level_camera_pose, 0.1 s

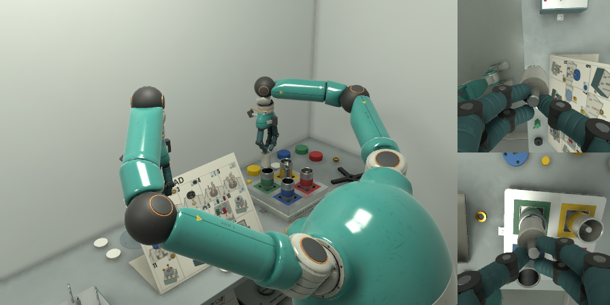R 112 755 1480, 4 100 4, 66 -5 75, 4, tips 0 -12 145, 12 10 147, -12 7 145. L -192 592 935, -1 100 0, -59 0 81, 3, tips 0 11 145, 12 -11 147, -12 -6 145. Base. Camera 979, -2 46 89, 100 4 0
R528689620504600504566495575004t500500500i500500500m500500500 L452648484499600500441500581003t500500500i500500500m500500500 B500500500

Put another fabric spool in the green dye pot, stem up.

R529691620504600505566494575000t500503499i500493498 L452648484499600500441500581000t500496498i500507497m500499500
